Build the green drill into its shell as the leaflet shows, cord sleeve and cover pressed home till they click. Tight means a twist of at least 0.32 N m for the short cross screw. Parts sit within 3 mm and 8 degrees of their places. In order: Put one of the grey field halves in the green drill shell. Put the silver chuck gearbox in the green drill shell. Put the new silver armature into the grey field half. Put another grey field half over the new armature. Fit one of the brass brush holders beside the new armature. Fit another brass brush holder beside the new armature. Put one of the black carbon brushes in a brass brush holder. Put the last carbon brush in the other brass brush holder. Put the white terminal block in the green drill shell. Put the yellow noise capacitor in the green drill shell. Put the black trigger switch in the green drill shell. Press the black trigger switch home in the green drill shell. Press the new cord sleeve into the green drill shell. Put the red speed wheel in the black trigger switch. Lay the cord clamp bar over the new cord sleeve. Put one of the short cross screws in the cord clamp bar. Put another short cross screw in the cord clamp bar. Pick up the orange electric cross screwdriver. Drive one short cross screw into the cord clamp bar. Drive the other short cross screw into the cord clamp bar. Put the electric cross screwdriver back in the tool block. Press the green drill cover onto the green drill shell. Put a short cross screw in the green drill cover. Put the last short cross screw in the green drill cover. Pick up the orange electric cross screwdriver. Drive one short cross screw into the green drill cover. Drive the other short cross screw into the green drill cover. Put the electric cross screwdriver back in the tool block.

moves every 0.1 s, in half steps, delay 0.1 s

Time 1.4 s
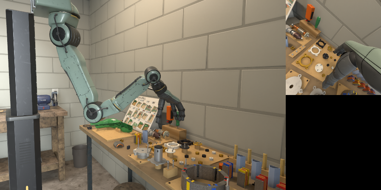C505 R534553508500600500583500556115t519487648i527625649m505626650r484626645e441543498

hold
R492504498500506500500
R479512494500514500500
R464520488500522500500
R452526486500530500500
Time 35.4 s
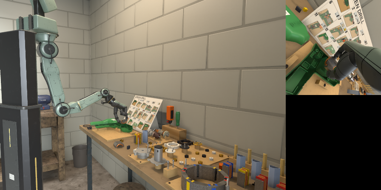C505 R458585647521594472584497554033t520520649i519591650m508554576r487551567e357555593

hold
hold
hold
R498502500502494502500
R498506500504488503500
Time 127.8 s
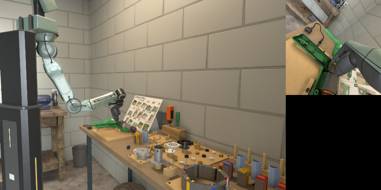C505 R445587653513598512449497586003t520541648i521572649m508554576r486552567e379549595

R497506504486504489500
R497506504484504487500
R497508504486504489500
R498510502491502494500
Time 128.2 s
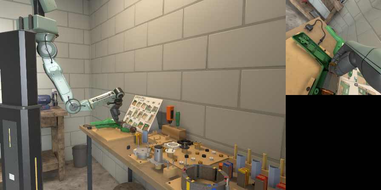C505 R445588653520598503451507587003t520541648i521572649m508554576r486552567e377550596

R500508500
R500506500
R498506500
R498504502
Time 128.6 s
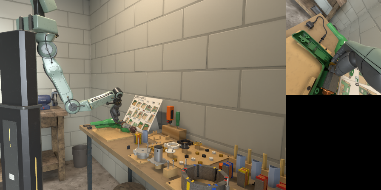C505 R445590653522597499452512587003t520541648i521572649m508554576r486552567e375550596

hold
R499500504
hold
R500500498507500504500
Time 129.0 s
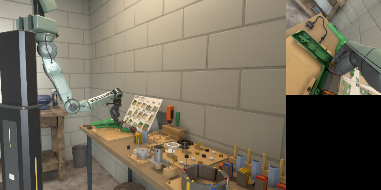C505 R445590654522597499452512587003t520541648i521572649m508554576r486552567e375551596

R501502496514500509500
R503502495516500512500
R505502495514500509500
R501502496509500506500
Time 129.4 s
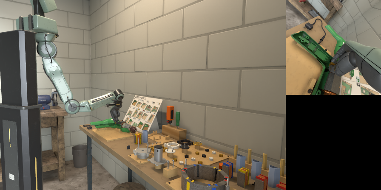C505 R445590653517598507452502587003t519541648i521572649m508554576r486552567e376550595

R500500498
R500500498
hold
hold
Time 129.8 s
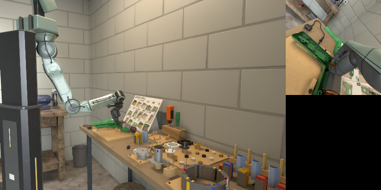C505 R445591653514598511451497587003t519541648i521572649m508554576r486552567e377550594

Rt502507498i501493498
Rt500502499i500498499
Rt500499500i500501500
R498500502
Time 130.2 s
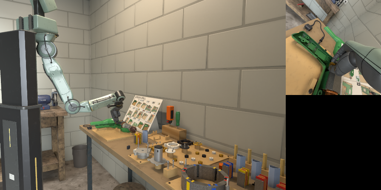C505 R445591653514598511451497587004t519540648i521573649m508554576r486552567e377550594

Rt500499500
Rt500499500i500501500
Rt500498500i500502500
R496500501
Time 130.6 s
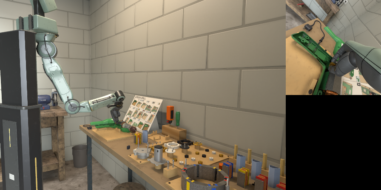C505 R445591653514598511451497587006t519539648i521574650m508554576r486552567e377550594

R494498501t500497500
R494496499m500500502r500499503
R494496499i499501500m500499506r500498505
R496496499t500499500m500499505r501497508
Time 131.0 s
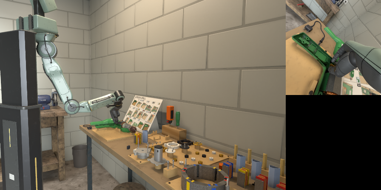C505 R444590653514598511452497587009t519536648i521575650m508554577r486551569e376551594

Rt500499501i499501501m500499508r501498508
R500500500m500501505
Ri500501500m499501505r500500504
Rm499500503
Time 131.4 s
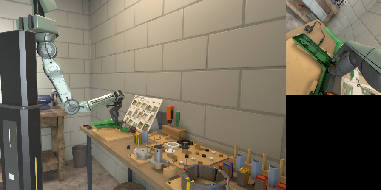C505 R443590653514598511452497587011t519535649i520577651m508553585r487549578e375551594

Rm500500503
Rm500500502
Rm500500502
R500498500
R500486500
R499472504500502500500t501502500i500499500
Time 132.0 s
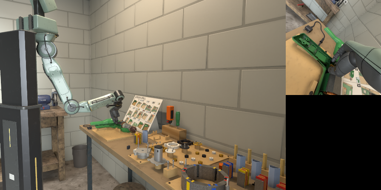C505 R443590653514598511452497587011t519535649i521578650m508553589r487549580e375551594

R491470523500510500500t501503499i500498499
R485476544500518500500t501507499i501494499m500500498r500500498
R476488565500526500500t501500500i500501500m500499500r500499500
R473498580502532500500t500502500i500498500m500500499
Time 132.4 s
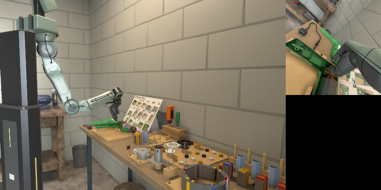C505 R442584658515598510458497591006t520538648i521575649m508553589r487549579e374551595

R472502584502534500500t499497501i499501501m500500501r500500501
R474500585500534498500
R480500584500534498500t500498500
R489500581502536498500
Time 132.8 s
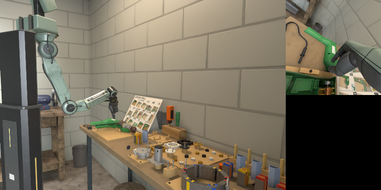C505 R436584676517598505482498598007t519538649i521576650m508552589r487548579e368552599

R501500582502536500500
R512502580502534500500
R522500580502534498500
R531500578502536498500
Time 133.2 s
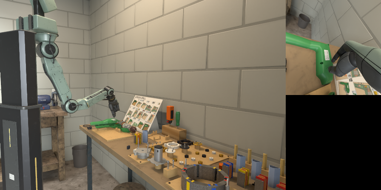C505 R436584693517598501509498600008t519537648i521576650m508552589r487549580e368551606

R539500576502536498500
R546502575502534498500
R548500573500534498500
R549500569500532498500
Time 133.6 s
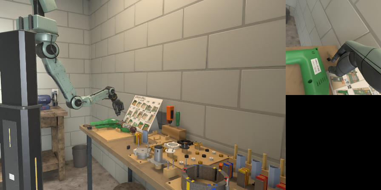C505 R444584710517598497535497594008t519537648i521576650m508552589r487549580e373545618

R538500555502526498500
R523500535502516498500
R511498515500508498500
R504498503
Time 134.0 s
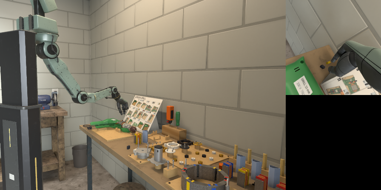C505 R452584722516599494552497585008t519537648i521576650m508552589r487549580e379537630

hold
hold
hold
hold
hold
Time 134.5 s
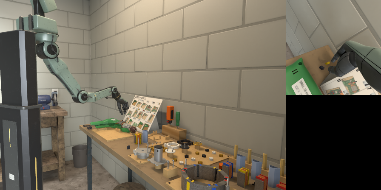C505 R453584723517598493553497584008t519537648i521576650m508552589r487549580e379537630

R500512500
R502528500
R502546500500498500500
R500560500
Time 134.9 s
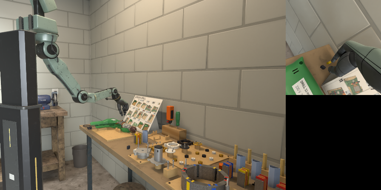C505 R453588723517598493553497585008t519537648i521576650m508552589r487549580e379537630

R498556498
R500544500
R500530500
R500520500
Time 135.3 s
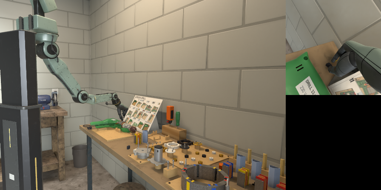C505 R453600723516598493553497585008t519537648i521576650m508552589r487549580e379537630

R500510500
hold
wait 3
Rt500503500i501496500
Rt500505500i501494500
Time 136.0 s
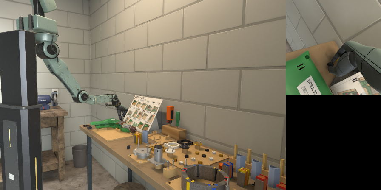C505 R453602723517598494553497585008t519537648i521576650m508552589r487549580e379536630

Ri501494500
Rt500504500i501494500
Rt500504500i501494500
Rt500501500i500495500
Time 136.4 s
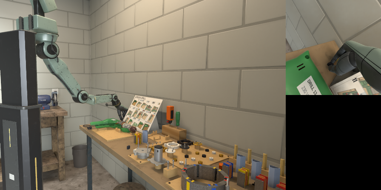C505 R453602723517598494553497585000t520542649i522569651m508552589r487549580e379536630

Rt500503499i500496498
Rt501507498i501493497m500500497r500500497
Rt501511496i502491496m500500496r500500496
Rt501510497
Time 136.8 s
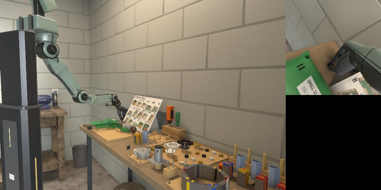C505 R453602723517598494553497585000t519542649i522567650m508552589r487549579e379536630

Rt501510497i501490497m500500496r500500497
Ri501490497m500500496r500500497
Rm500500496r500500497
Rm500500496r500501497
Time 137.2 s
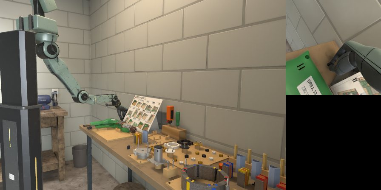C505 R453602723517598494553497585000t519543648i522567650m508553583r487549574e379536630

Rm500500496r500501497
R500492500
R500476500t502510497m500501497r500501497
R497452493500496500500
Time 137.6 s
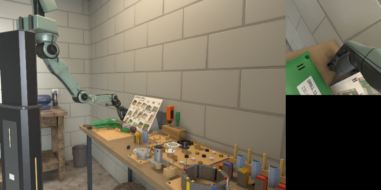C505 R453601723517598494553497585000t519543648i522566650m508553579r487550571e379537630

R491426484500492500500
R483424464500484500500m500501499r500501499
R471444441500474500500
R466460428500466502500
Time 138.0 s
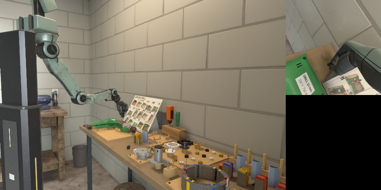C505 R451587719518598495547496588000t519543648i522566650m508554577r487551568e377540626

R463466423500462502500
R467470422498462502500
R476476421498462502500
R486482421498462502500
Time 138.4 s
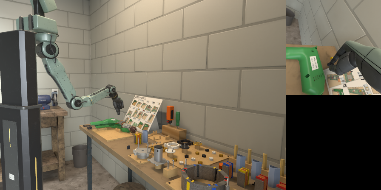C505 R443579703519598500521496598000t519543648i522566650m508555576r487551568e373547613

R498490422498462502500
R510496422500462502500
R522504423499462504500
R532512425498464502500
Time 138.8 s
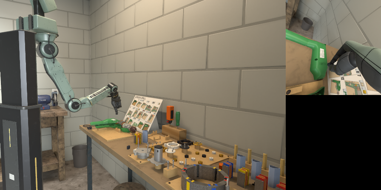C505 R442576686518598506492496600000t519543648i522566650m508555576r487551568e374549605

R540516425498462502500
R546518426498462502500
R548518428498464502500
R539520439498470500500
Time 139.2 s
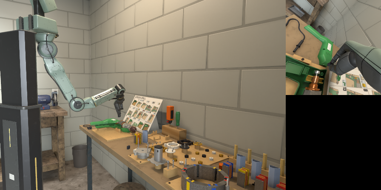C505 R450579670516598510464496593000t519543648i522566650m508555576r487551568e383547601

R524524462498482500500
R510522482498492502500
hold
hold
